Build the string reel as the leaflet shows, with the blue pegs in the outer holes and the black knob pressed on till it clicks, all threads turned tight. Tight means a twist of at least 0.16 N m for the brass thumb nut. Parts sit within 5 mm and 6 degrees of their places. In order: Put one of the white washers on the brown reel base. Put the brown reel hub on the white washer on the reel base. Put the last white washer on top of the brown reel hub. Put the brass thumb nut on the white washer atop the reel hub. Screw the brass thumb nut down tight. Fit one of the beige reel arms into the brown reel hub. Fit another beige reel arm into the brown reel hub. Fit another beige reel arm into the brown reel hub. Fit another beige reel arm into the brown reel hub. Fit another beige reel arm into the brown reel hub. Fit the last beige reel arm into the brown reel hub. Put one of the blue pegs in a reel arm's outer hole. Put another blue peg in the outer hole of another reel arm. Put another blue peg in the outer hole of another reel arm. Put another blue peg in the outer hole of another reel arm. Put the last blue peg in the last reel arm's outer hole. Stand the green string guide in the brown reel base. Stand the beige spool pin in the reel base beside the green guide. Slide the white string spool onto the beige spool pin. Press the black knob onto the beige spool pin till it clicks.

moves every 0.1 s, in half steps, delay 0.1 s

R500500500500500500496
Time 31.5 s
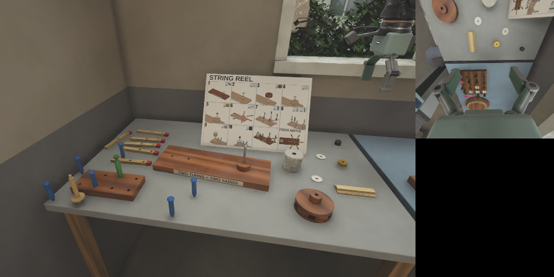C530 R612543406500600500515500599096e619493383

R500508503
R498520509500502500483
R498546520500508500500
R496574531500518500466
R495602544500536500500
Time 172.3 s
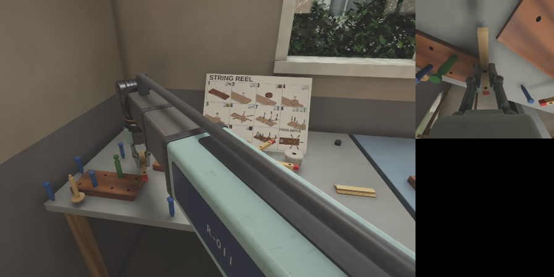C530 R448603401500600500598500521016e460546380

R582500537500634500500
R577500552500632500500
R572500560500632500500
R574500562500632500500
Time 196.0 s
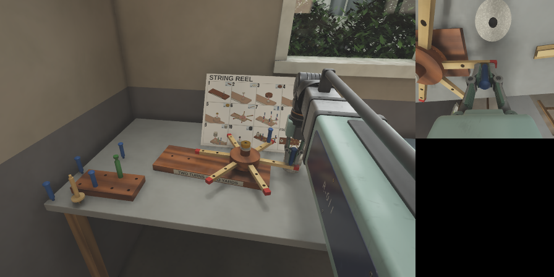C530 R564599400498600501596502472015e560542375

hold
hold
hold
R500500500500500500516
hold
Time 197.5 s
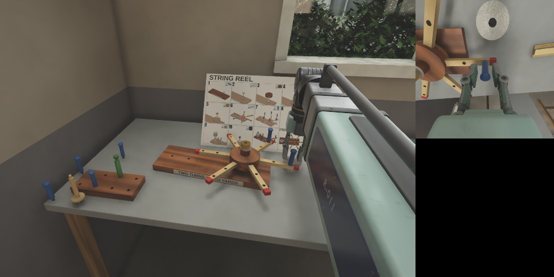C530 R564593400498600501596502472031e560538375

R458400510
R417430519500496500500
R377464528500490500500
R350490534500484500500
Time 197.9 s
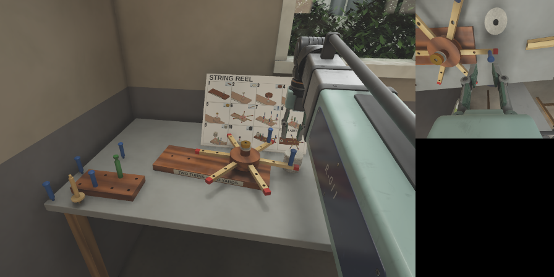C530 R559576401498600501596502473031e555523376

R339508537500478500500
R338518539500474500500
R335522539500470500500
R335524539500466500500
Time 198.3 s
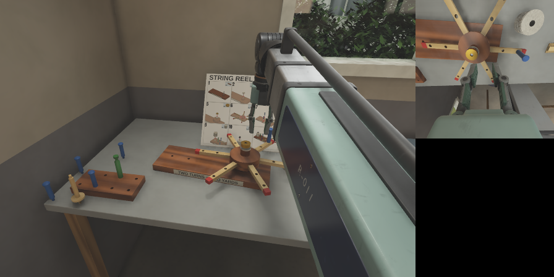C530 R534576407499600501599501483031e534523382

R336526537500464500500
R336528537500464500500
R338528539500464500500
R335528539500464500500
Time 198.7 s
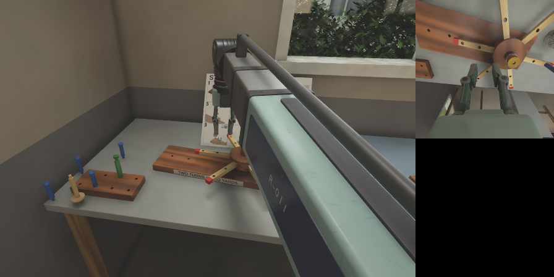C530 R507580413499600500600501502031e511526388

R336528537500464500500
R336528537500464500500
R336526537501464501500
R338528539500464503500
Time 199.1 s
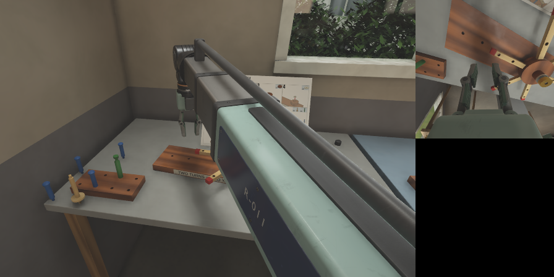C530 R481584419500600500597500522031e488530395

R338528539499464501500
R338528539500466500500
R335526539500470500500
R336526537500474500500
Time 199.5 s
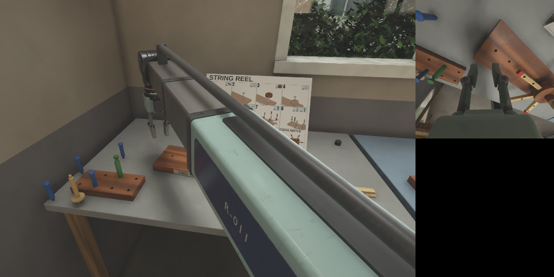C530 R454589425500600500591500542031e465533403

R346526536500480500500
R360524532
R388518525501492501500
R419512518
